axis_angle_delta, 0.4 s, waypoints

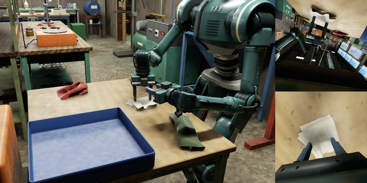R 399 -63 34, -1 2 -100, -97 23 1, 64. L 415 79 140, 13 -99 -10, 98 14 -10, 44. Base. Camera 873 958 518, -37 -85 -37, -92 40 2

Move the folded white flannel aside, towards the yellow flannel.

right position: -0.1 0.3 -1.5; rotation: -0.60 0.03 0.80 2.3
left position: -0.3 0.4 0.9; rotation: -0.63 -0.78 0.04 8.2
base: 0.0 0.0 0.0
